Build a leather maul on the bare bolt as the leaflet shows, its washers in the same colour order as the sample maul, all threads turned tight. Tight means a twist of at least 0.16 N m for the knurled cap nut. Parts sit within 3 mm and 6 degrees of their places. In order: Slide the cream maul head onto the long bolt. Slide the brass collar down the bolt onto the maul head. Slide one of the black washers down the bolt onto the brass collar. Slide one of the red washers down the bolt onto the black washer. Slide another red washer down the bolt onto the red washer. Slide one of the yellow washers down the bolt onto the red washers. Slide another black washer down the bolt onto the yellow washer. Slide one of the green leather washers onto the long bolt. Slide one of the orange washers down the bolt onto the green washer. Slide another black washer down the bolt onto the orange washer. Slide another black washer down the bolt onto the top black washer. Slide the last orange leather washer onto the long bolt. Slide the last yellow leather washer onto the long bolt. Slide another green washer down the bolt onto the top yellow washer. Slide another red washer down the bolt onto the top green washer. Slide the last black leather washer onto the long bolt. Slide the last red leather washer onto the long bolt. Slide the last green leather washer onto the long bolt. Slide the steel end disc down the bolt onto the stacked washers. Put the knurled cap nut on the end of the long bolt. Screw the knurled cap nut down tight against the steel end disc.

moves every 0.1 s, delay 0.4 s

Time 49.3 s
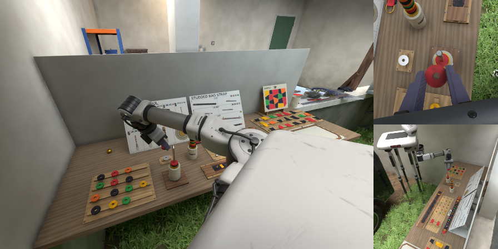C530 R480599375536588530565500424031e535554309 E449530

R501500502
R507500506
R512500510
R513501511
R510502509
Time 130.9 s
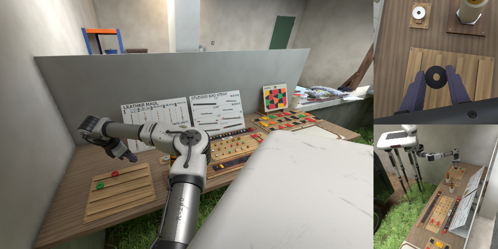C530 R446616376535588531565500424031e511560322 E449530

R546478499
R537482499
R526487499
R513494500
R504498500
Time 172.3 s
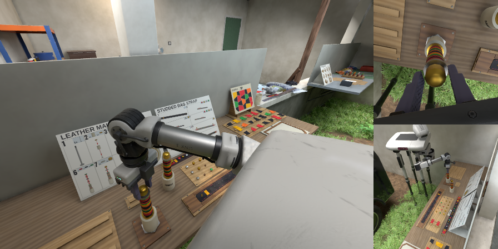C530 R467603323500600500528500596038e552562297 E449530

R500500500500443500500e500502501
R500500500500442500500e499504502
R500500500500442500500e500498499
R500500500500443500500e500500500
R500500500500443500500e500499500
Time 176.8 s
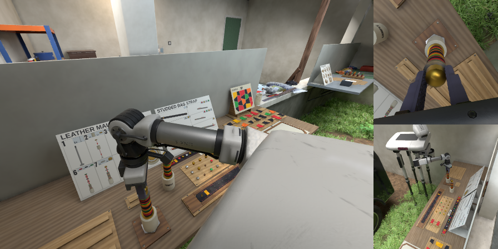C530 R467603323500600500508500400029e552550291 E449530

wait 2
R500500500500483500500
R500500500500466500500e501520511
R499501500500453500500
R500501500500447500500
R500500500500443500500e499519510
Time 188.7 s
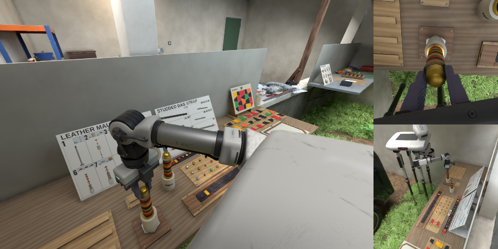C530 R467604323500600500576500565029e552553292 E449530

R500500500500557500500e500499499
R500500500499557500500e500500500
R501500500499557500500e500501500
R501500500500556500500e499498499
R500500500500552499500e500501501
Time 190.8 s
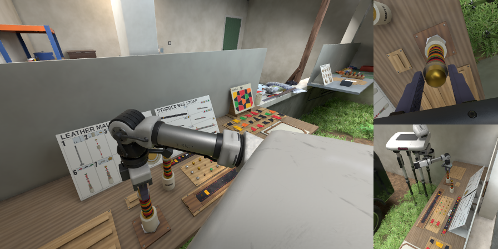C530 R467603323500600500571500430038e553560296 E449530

R500500500500443500500e500499500
R500500500500442500500e500504502
R500500500500442500500e500502501
R500500500500443501500e501498498
R500500500500443501500e501500499
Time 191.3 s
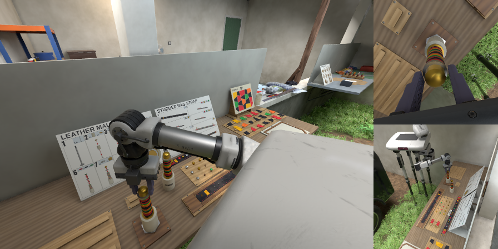C530 R468604323500600500597500526038e552562297 E449530

R500500500500443500500e500498499
R500500500500442500500e500500500
R500500500500443500500e500498499
R500500500500443500500e500503502
R500500500500443500500e500502501
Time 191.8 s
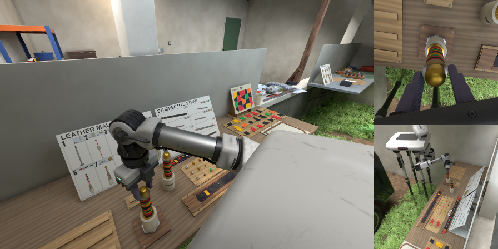C530 R467604323500600500536500593038e552562297 E449530

R500500500500442501500e501498498
R500500500500442501500e501500499
R500500500500443500500e500497499
R500500500500443500500e499503502
R500500500500443500500e500500500
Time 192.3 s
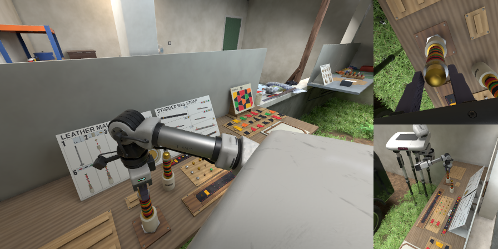C530 R468604323500600500437500577038e552562297 E449530

R500500500500443500500e500502501
R500500500500447500500e500497499
R500500500500454500484
R500500500500472500500e500504502
hold
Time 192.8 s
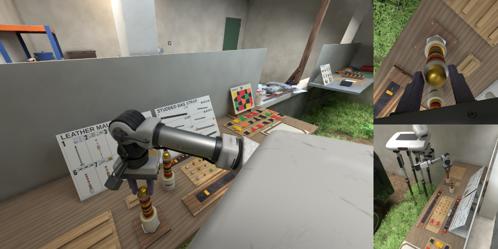C530 R468604323500600500401500484038e552563297 E449530

hold
hold
hold
R500500500500503500492
R500500500500516500500
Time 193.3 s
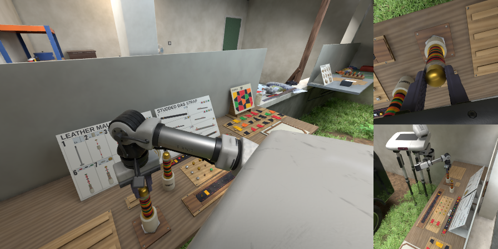C530 R467604323500600500417500444029e552564298 E449530

R500500500500532500500
R501500500500546500500
R501500500500554500500e500473486
R500500500500557500500e499482491
R500500500500557500500e499490495
R500500500500557500500e499499500
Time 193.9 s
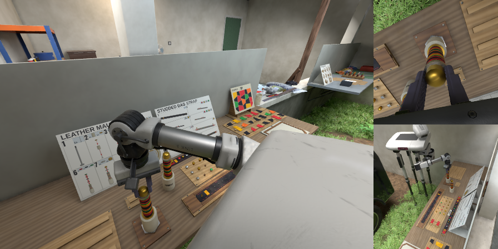C530 R467604323500600500404500472029e553559295 E449530

R500500500500557500500e500498499
R500500500500557499500e499499500
R501500500500558500500e499504502
R501500500500558500500e500500500
R500500500500558500500e499499500
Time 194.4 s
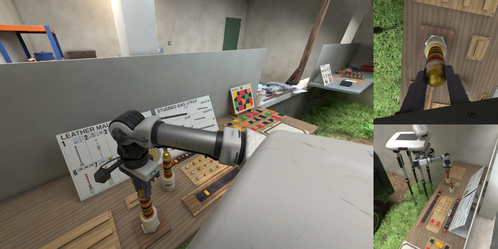C530 R467604323500600500427500569029e552553292 E449530

R500500500500557500500e499499500
R500500500499557500500e499498499
R500500500499558500500e500499500
R500500500500558500500e500502501
R500500500500557500500e500502501
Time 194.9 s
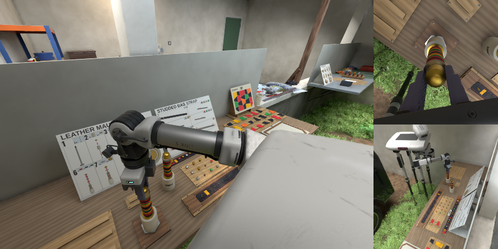C530 R467604323500600500524500597029e552553293 E449530

R500500500500557500500e499501501
R500500500500558500500e499497499
R500500500500558500500e500500500
R500500500500557500500e500502501
R500500500500556500500e499501501
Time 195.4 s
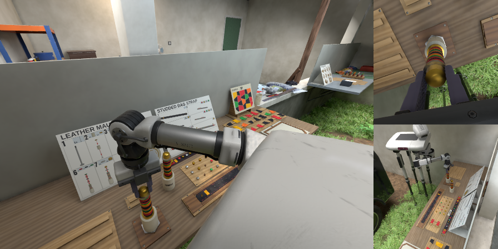C530 R467604323500600500596500528029e552553293 E449530

R500500500500553500500e499498499
R500500500500547500500e500500500
R500500500500529500500
hold
R500500500500503500500
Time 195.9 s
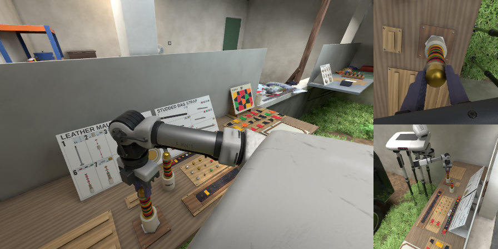C530 R467604323500600500567500426029e552553292 E449530

hold
hold
R501500500500501500521
hold
hold
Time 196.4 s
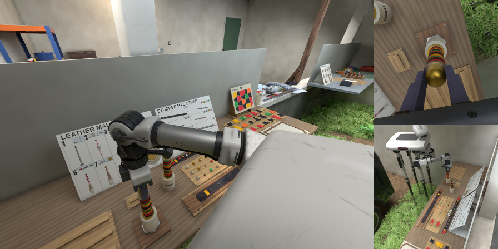C530 R467604323500600500546500411029e552553292 E449530

R500500500
hold
hold
R500498500
R500486500
R500473499
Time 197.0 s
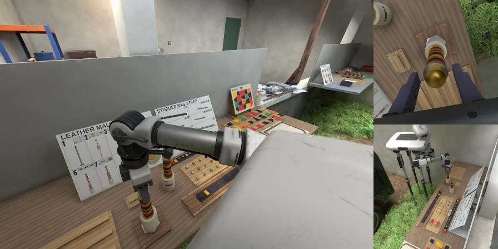C530 R468604323500600500546500411050e552553292 E449530

R502465490e500496497
R505463478e504497493
R509469464e509501489
R511477455e512501484
R510486460
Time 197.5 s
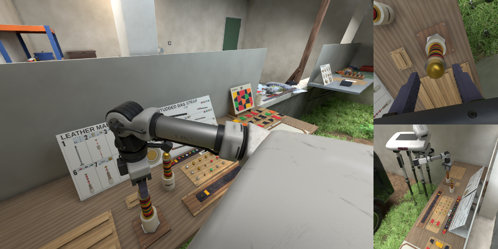C530 R468594321500600500546500411050e552550291 E449530

R507491470
R504496484
R501499494
hold
hold
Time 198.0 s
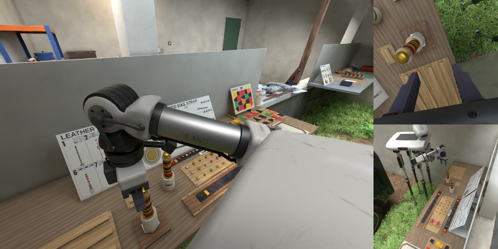C530 R472583303500600501546501411050e557550283 E449530

hold
hold
hold
hold
hold
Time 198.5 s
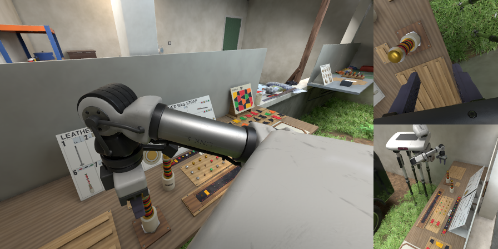C530 R473583301500600500546500411050e558550283 E449530

hold
hold
hold
hold
hold
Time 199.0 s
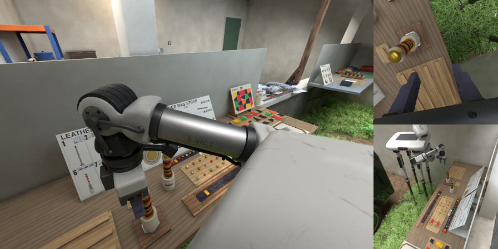C530 R473583301500600500546500411050e557550283 E449530

done
